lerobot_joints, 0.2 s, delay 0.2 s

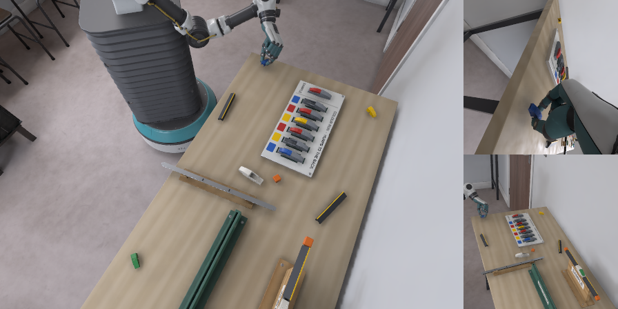R joints 36 -1 81 -56 -105 22, 479 -360 30, -52 -38 -77, 59 -81 0, 2, tips 15 35 124, 16 60 125, 6 44 70, -10 40 61, -21 40 56. Torso joints 241. Base. Camera 213 -1148 825, 6 45 -89, 98 -20 -4
{"j1.pos": 35.9, "j2.pos": -1.3, "j3.pos": 81.3, "j4.pos": -56.0, "j5.pos": -105.3, "j6.pos": 22.3, "grip.pos": 2, "thumb_x.pos": 15.1, "thumb_y.pos": 34.9, "thumb_z.pos": 124.3, "index_x.pos": 15.9, "index_y.pos": 60.2, "index_z.pos": 125.1, "middle_x.pos": 6.3, "middle_y.pos": 43.8, "middle_z.pos": 69.7, "ring_x.pos": -9.7, "ring_y.pos": 40.0, "ring_z.pos": 61.5, "little_x.pos": -20.9, "little_y.pos": 39.7, "little_z.pos": 55.6, "t1.pos": 240.9, "forward.pos": 0.0, "left.pos": 0.0, "turn_left.pos": 0.0}

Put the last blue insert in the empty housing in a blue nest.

{"j1.pos": 32.9, "j2.pos": 6.9, "j3.pos": 91.9, "j4.pos": -41.7, "j5.pos": -93.7, "j6.pos": 1.2, "grip.pos": 0, "thumb_x.pos": 16.8, "thumb_y.pos": 46.3, "thumb_z.pos": 120.6, "index_x.pos": 17.5, "index_y.pos": 50.2, "index_z.pos": 121.3, "middle_x.pos": 6.3, "middle_y.pos": 43.8, "middle_z.pos": 65.8, "ring_x.pos": -9.6, "ring_y.pos": 41.0, "ring_z.pos": 57.5, "little_x.pos": -21.2, "little_y.pos": 40.7, "little_z.pos": 52.8, "t1.pos": 240.9, "forward.pos": 0.0, "left.pos": 0.0, "turn_left.pos": 0.0}
